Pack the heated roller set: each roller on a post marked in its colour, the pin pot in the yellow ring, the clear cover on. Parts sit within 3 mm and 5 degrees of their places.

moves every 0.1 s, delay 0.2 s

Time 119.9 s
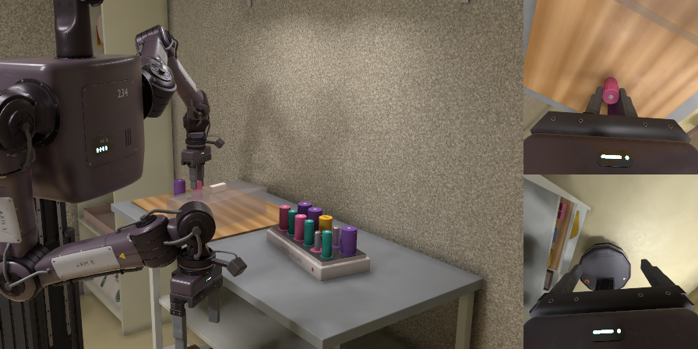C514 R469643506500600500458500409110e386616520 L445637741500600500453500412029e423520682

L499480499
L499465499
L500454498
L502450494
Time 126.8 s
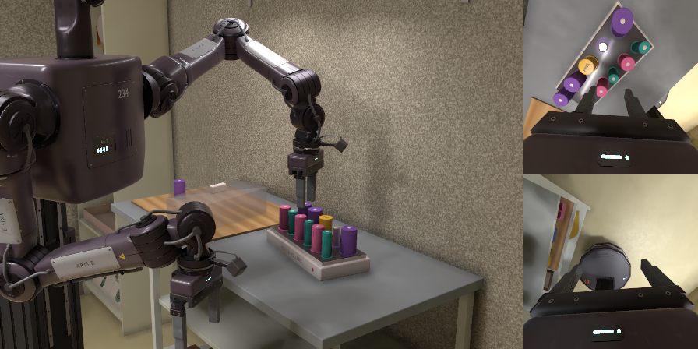C514 R469643507500600500458500409110e385616520 L524613620500600499454499411051e474517668

L480500531e473485509
L478500535e469474505
L475501538e467473502
L472501543
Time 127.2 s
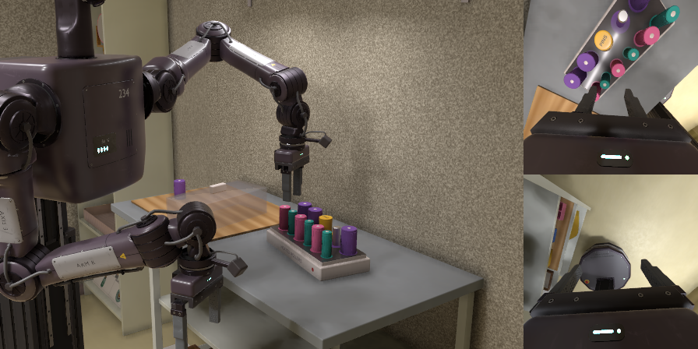C514 R469643506500600500458500409110e385616520 L516613633500600500453500412051e461513674

L469501547
L468502547
L467502546
L467501546
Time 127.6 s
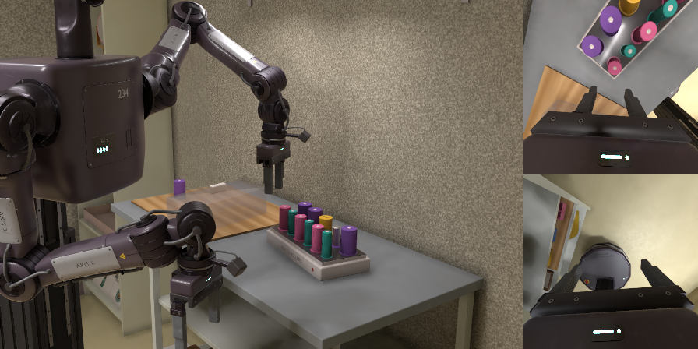C514 R469643507500600500458500409110e386616520 L503614653500600500454500411051e445501672

L467501546
L467502546
L466501545
L466501545
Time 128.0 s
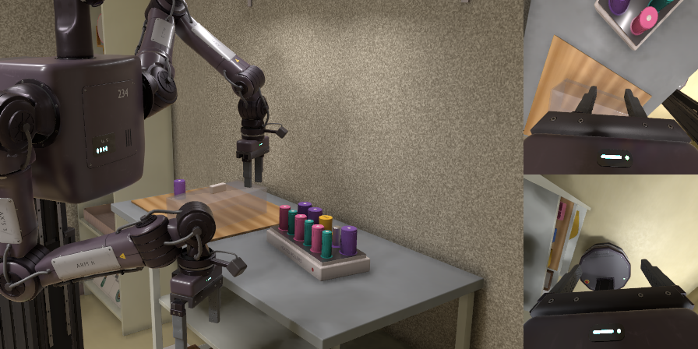C514 R469643506500600500458500409110e386616520 L489615673500600500453500411051e432495669

L465501544
L465501544
L465501544e499495496
L464501543e503497497
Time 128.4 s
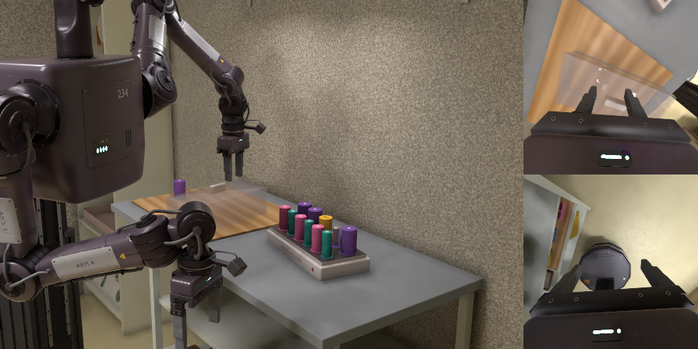C514 R469643506500600500458500409110e386616520 L474616693500600500453500411051e426493667

L463501543
L463501543
L463501542
L463502541
